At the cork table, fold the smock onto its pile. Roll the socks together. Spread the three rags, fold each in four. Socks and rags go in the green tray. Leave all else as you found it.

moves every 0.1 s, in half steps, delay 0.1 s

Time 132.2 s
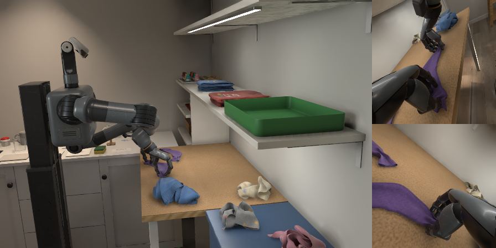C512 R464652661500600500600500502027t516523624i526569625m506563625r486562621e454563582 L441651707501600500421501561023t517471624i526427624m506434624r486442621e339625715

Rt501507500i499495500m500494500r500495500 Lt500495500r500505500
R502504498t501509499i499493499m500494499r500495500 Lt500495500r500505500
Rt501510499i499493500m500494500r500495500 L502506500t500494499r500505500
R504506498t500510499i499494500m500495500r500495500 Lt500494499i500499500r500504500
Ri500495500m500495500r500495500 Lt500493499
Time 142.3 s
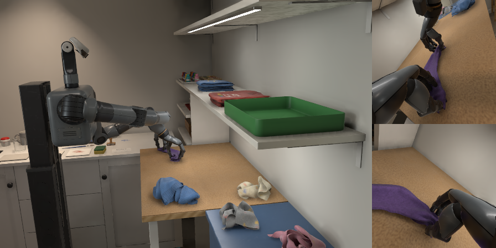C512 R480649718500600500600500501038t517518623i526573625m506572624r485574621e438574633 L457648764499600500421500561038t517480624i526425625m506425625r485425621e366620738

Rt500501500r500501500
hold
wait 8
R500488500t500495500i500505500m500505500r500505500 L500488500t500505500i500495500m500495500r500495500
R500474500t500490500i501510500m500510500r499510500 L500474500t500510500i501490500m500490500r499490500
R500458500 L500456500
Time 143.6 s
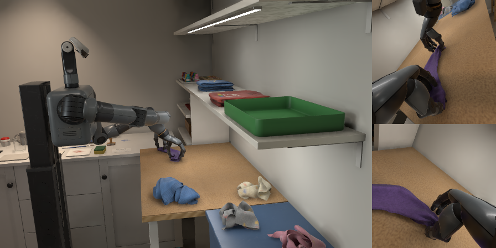C512 R480649718500600500600500501041t517518623i526575624m506575625r485575621e438573633 L457648764499600500421500561040t517482623i526425625m506425625r485425621e366620738

R500446498 L500444498
R499432486e525456480 L500436494
R496426474e532446468 L501432488500498500500
R495432454 L503438480
R492444437 L504448474500498500500
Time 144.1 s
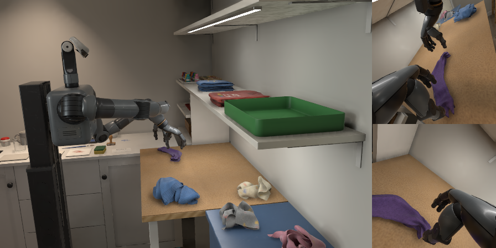C512 R480635716500600500600500501060t517509623i527585624m506585625r484585621e444563628 L457634764500600500421500561060t517491623i527415625m506415624r484415621e368617741

R491454425 L504458470500498500500e499496510
R487462421 L504468468500496500500e489490517
R487468419498498502500 L504474468e491494511
R488474417 L504478468500498500500
R488480415 L504482466500498500500
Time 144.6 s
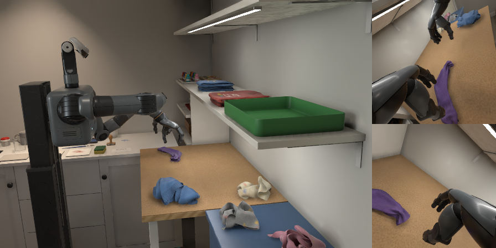C512 R477620696501600501600499502060t517509623i527585624m506585625r484585621e453555607 L458622755500600500419500559060t517491623i527415625m506415624r484415621e368616744

R488482413 L506484464500496500500
R488486415500498502500 L504488464
R488488413 L504490466500498498500
R488490413 L504490466500496498500
R486492415498498502500e484498413 L504492466
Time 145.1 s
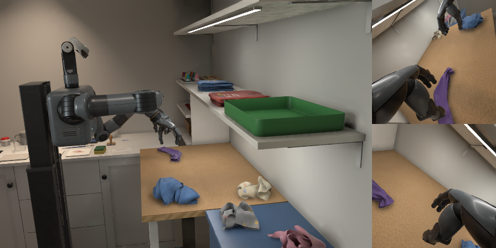C512 R473615672500600501600500503060t517509623i527585624m506585625r484585621e454549584 L459618746500600501418500557060t517491623i527415625m506415624r484415621e368617742

R486492413e478506412 L504494466500496500500
R488494413 L504494464
R488496413 L504496464500498500500
R488498417498498500500 L504498466500498500500
R489498427 L504498472500496500500
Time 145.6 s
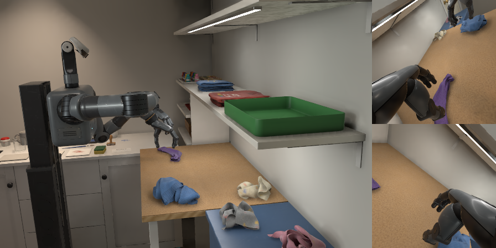C512 R469613648500600500600500504060t517509623i527585624m506585625r484585621e447547559 L461616736500600501416500554060t517491623i527415625m506415624r484415621e369618740

R490498439 L504498476
R493500455500500502500 L503498482
R496500470 L503500488
R499500484
L500500498
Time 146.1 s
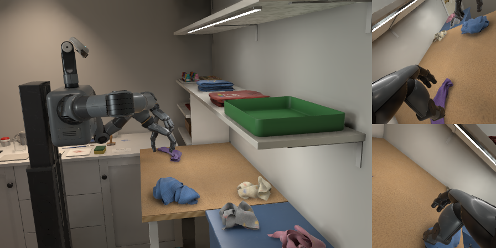C512 R467613633500600500600500506060t517509623i527585624m506585625r484585621e437544545 L461616730500600501415500552060t517491623i527415625m506415624r484415621e370619739

hold
hold
R506504494t500505500i500496500m500497500r500497500
R515512487500502500500t500507500i499494500m500495500r500495500
R524518478500504500500m500495500
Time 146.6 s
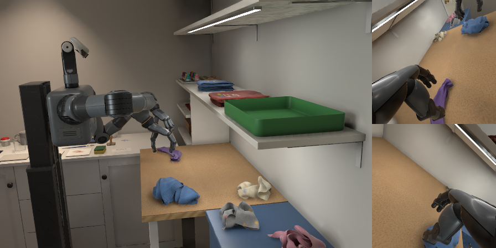C512 R468613632500600500600500506059t517509623i527584624m506585625r484584621e437544544 L461616730500600501415500552060t517491623i527415625m506415624r484415621e370619739

R530524472500506500500t500505500i499495500m500495500r500495500
R536530464500508500500t500499500i500500501m500499500r500495500
R545536459500508498500t500507499i500496500m500497499
R547538457500508498500t500501500i500498500m500497500r500499500
R547538457500510500500t500505500i500497500m500498500r500499500
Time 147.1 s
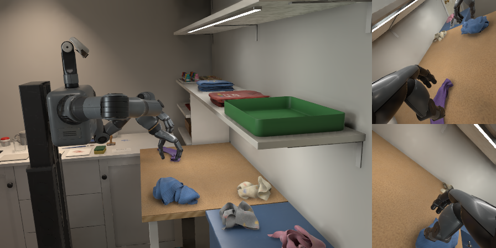C512 R477621624500600500600500500046t517516623i526578625m506579625r485577621e434547540 L461616730500600501415500553060t517491623i527415625m506415624r484415621e370619739

R547538455502510500500t501511498i499493499m500495499
R545538457500508500500t500499500i500500501m500499500
R541532463500508498500i500502500
R532526470500506498500
R526520478500504500500
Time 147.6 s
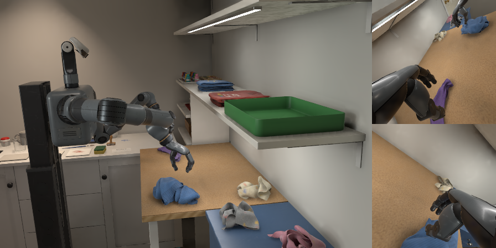C512 R488630613500600500600500492035t517523623i526574625m506575624r485576621e432550538 L461616730500600501415500553060t517491623i527415625m506415624r484415621e370619739

R517514485500504500500m500501500
R509506491
hold
R500500500
hold
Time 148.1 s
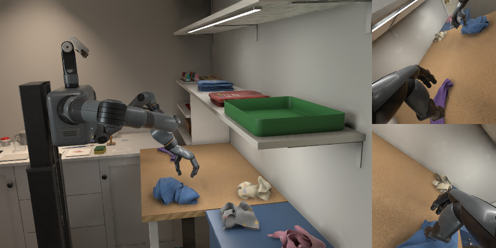C512 R494634608500600500599500488042t517518623i526576625m506576625r485576621e431551538 L461616730500600501415500553060t517491623i527415625m506415624r484415621e370619739

hold
R500506498
R502514498
R504524496
R504530494
R505538492
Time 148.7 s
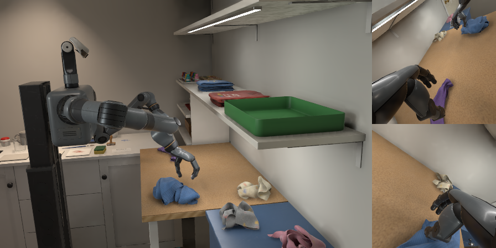C512 R494636608500600500599500489042t517518623i526576625m506576625r485576621e432553538 L461616730500600501415500553060t517491623i527415625m506415624r484415621e370619739

R507544492
R506542494
R504536494
R502524496
R502518496
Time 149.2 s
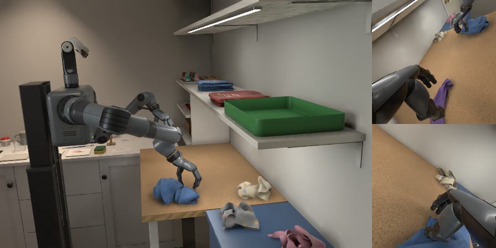C512 R496648606500600500599500489042t517518623i526576625m506576625r485576621e433558540 L461616730500600501415500553060t517491623i527415625m506415624r484415621e370619739

hold
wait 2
R500502498t500500501
R500504498
hold
Rt500499500
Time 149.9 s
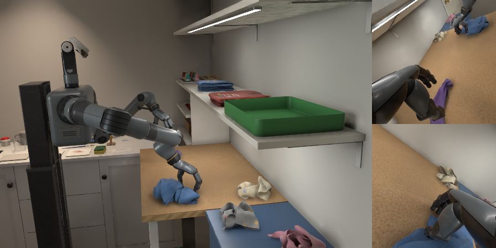C512 R496650606500600500599500488042t517518624i526576625m506576625r485576621e434559540 L461616730500600501415500553060t517491623i527415625m506415624r484415621e370619739

R500504500
hold
Rt499499500
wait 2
Rt500501500i500499500m500498500r500499500
R500504500t500505500i500495500m500495500r500495500
hold
Rt500505500i500495500m500495500r500495500
R500506498t500505500i500495500m500495500r500495500
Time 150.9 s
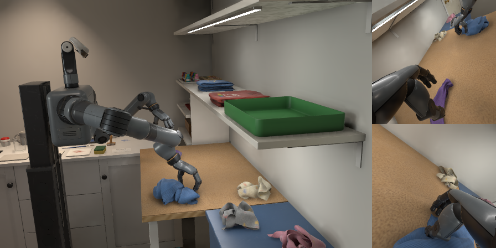C512 R496651606500600500599500489036t517520624i526573625m506572625r485572621e434559540 L461616730500600501415500553060t517491623i527415625m506415624r484415621e370619739

Rt500505500i500495500m500495500r500495500
Rt500506500i500495500m500495500r500495500
R502504498t500506500i500495500m500495500r500495500
Rt500507499i500495500m500495500r500495500
Rt500507499i500495500m500495500r500495500
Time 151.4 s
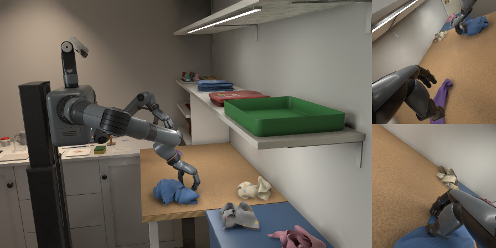C512 R496651606500600500599500489025t517524624i525565625m506565625r486565621e434559540 L461616730500600501415500553060t517491623i527415625m506415624r484415621e370619739

Rt499507499i500495500m500495500r500495500
R500504500i500495500m500495500r500495500
R500504500t499504500i500495500m500495500r500495500
Rt500504500i500495500m500495500r500495500
R500502500t500504500i500495500m500494500r500495500
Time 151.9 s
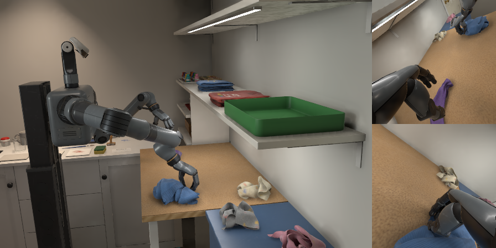C512 R496651606500600500599500489010t517532623i524558625m506558625r486558621e434560540 L461616730500600501415500553060t517491623i527415625m506415624r484415621e370619739

R500504500t500505500i499494500m500494500r500494500
Rt500505500i499494500m500494500r501494500
R498506500502500500500t500505500i499494499m500494500r501494500
Rt500506500
Rt500506500m500499499
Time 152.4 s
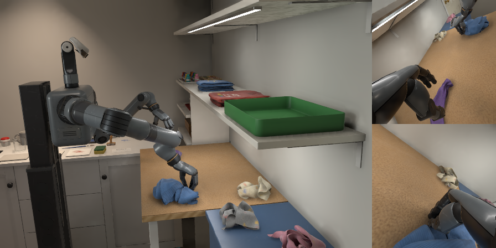C512 R496651606501600500599499489000t516537624i524550625m506550625r487550622e434560540 L461616730500600501415500553060t517491623i527415625m506415624r484415621e370619739

R496506500t500507499
Rt501508499m500499499r500499499
Rt502513495i499493497m500495498
Rt503523490i499486494m500492497
Rt505533483i498480490m500490495
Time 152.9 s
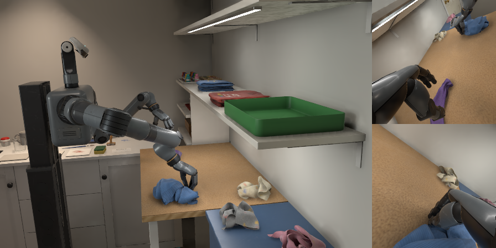C512 R496651606500600501599500489000t516540625i524550625m506548624r487548621e434560540 L461616730500600501415500553060t517491623i527415625m506415624r484415621e370619739

hold
hold
Rt505530485
R500506498
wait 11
R500494500
R498486500
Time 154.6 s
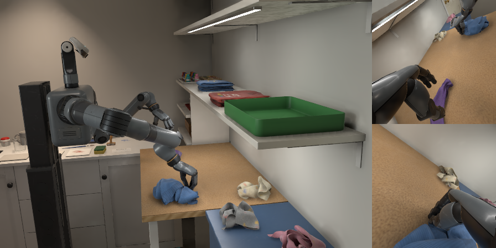C512 R496652606500600501599500489000t516543623i524550625m506547624r487548621e434560540 L461616730500600501415500553060t517491623i527415625m506415624r484415621e370619739

R498474502
R498460504
R500446506
R500440506
R500446506
